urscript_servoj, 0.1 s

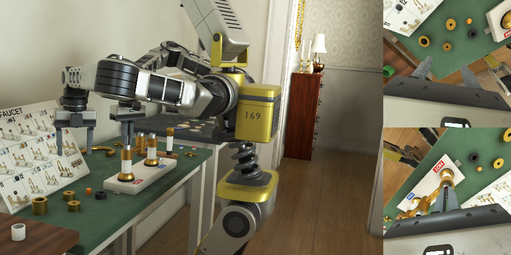R joints 111 -2 -107 94 -69 72 -61, 351 83 168, 0 0 -100, 50 87 0, 7. L joints 123 68 -122 113 -80 84 -6, 391 319 181, 0 0 -100, -74 -68 0, 70. Torso joints 403. Base. Camera -290 1269 502, 32 -92 -20, -94 -34 6
servoj([1.9384, -0.0354, -1.8638, 1.6352, -1.2073, 1.2635, -1.0639]) # right
rq_move(239) # right
servoj([2.1431, 1.1907, -2.1346, 1.9773, -1.3977, 1.4693, -0.1075]) # left
rq_move(93) # left
set_torso([0.403])
set_base([0.000, 0.000, 0.0000])

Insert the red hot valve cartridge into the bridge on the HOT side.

servoj([1.9367, -0.0358, -1.8658, 1.6357, -1.2091, 1.2612, -1.0632]) # right
rq_move(199) # right
set_base([0.000, 0.000, -0.0001])
